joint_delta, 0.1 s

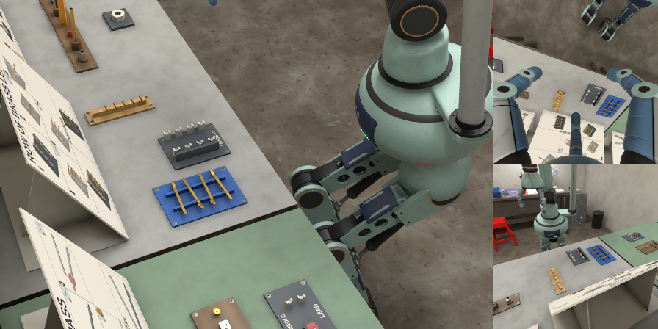R joints 9 -9 108 1 70 -104, 343 -53 1058, -1 -1 -100, -9 100 -1, 107, tips 0 -64 147, 52 30 147, -52 30 147. Torso joints 174. Camera 615 1378 2005, -15 -69 -71, -98 18 4

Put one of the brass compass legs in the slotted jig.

R455509518495469506482t500507500i490494500m510494500
